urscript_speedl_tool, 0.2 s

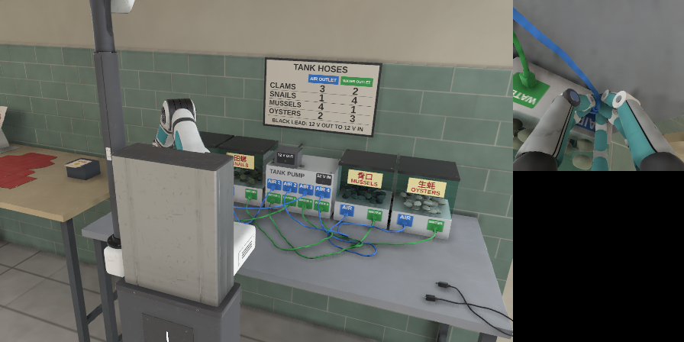R -337 698 1722, 17 90 41, -70 -19 69, 4, tips 0 -12 144, 9 -6 145, 5 3 141, -2 11 145, -13 -12 142. Base. Camera 751, 1 34 94, 100 -2 0

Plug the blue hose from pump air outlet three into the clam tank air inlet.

speedl(in_tool([0.005, -0.001, 0.011, 0.00, 0.00, 0.00]), a=5)
rq_move(255)
set_thumb([0.000, 0.000, 0.000])
set_index([0.000, 0.000, 0.000])
set_middle([0.000, 0.000, 0.000])
set_ring([0.000, 0.000, 0.000])
set_little([0.000, 0.000, 0.000])
set_base([0.001, 0.000, 0.00])
